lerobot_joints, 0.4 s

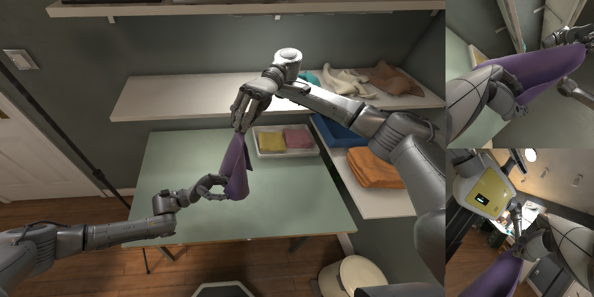R joints 58 44 -56 80 -30 92 90, 492 -77 1277, -48 47 -74, -52 53 67, 0, tips 17 39 136, 25 54 136, 7 55 137, -11 51 131. L joints 28 38 -81 94 26 37 107, 441 -41 1040, -44 -87 21, -89 45 0, 27, tips 15 -29 134, 25 -73 136, 7 -73 135, -11 -74 131. Torso joints 928. Base. Camera 134 -5 1622, 64 -4 -76, -6 -100 0
{"right_j1.pos": 58.1, "right_j2.pos": 43.9, "right_j3.pos": -55.5, "right_j4.pos": 80.1, "right_j5.pos": -30.0, "right_j6.pos": 92.5, "right_j7.pos": 89.5, "right_grip.pos": 0, "right_thumb_x.pos": 16.6, "right_thumb_y.pos": 39.4, "right_thumb_z.pos": 135.7, "right_index_x.pos": 25.0, "right_index_y.pos": 54.0, "right_index_z.pos": 135.7, "right_middle_x.pos": 7.2, "right_middle_y.pos": 55.1, "right_middle_z.pos": 136.9, "right_ring_x.pos": -11.3, "right_ring_y.pos": 51.0, "right_ring_z.pos": 131.2, "left_j1.pos": 28.3, "left_j2.pos": 37.6, "left_j3.pos": -80.8, "left_j4.pos": 93.9, "left_j5.pos": 25.9, "left_j6.pos": 36.6, "left_j7.pos": 107.4, "left_grip.pos": 26, "left_thumb_x.pos": 15.1, "left_thumb_y.pos": -29.2, "left_thumb_z.pos": 134.0, "left_index_x.pos": 24.9, "left_index_y.pos": -72.5, "left_index_z.pos": 135.5, "left_middle_x.pos": 6.8, "left_middle_y.pos": -73.0, "left_middle_z.pos": 135.4, "left_ring_x.pos": -11.4, "left_ring_y.pos": -73.6, "left_ring_z.pos": 130.9, "t1.pos": 927.9, "forward.pos": 0.0, "left.pos": 0.0, "turn_left.pos": 0.0}

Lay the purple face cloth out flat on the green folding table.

{"right_j1.pos": 58.1, "right_j2.pos": 43.9, "right_j3.pos": -55.5, "right_j4.pos": 80.1, "right_j5.pos": -30.0, "right_j6.pos": 92.5, "right_j7.pos": 89.5, "right_grip.pos": 0, "right_thumb_x.pos": 18.5, "right_thumb_y.pos": 57.0, "right_thumb_z.pos": 130.5, "right_index_x.pos": 22.7, "right_index_y.pos": 44.6, "right_index_z.pos": 132.5, "right_middle_x.pos": 6.5, "right_middle_y.pos": 48.7, "right_middle_z.pos": 133.8, "right_ring_x.pos": -11.4, "right_ring_y.pos": 51.0, "right_ring_z.pos": 131.2, "left_j1.pos": 28.2, "left_j2.pos": 37.6, "left_j3.pos": -80.7, "left_j4.pos": 94.1, "left_j5.pos": 25.9, "left_j6.pos": 36.4, "left_j7.pos": 107.3, "left_grip.pos": 19, "left_thumb_x.pos": 16.1, "left_thumb_y.pos": -33.2, "left_thumb_z.pos": 134.0, "left_index_x.pos": 24.9, "left_index_y.pos": -66.5, "left_index_z.pos": 135.6, "left_middle_x.pos": 6.8, "left_middle_y.pos": -68.0, "left_middle_z.pos": 135.4, "left_ring_x.pos": -11.4, "left_ring_y.pos": -69.6, "left_ring_z.pos": 130.9, "t1.pos": 927.9, "forward.pos": 0.1, "left.pos": 0.0, "turn_left.pos": 0.0}
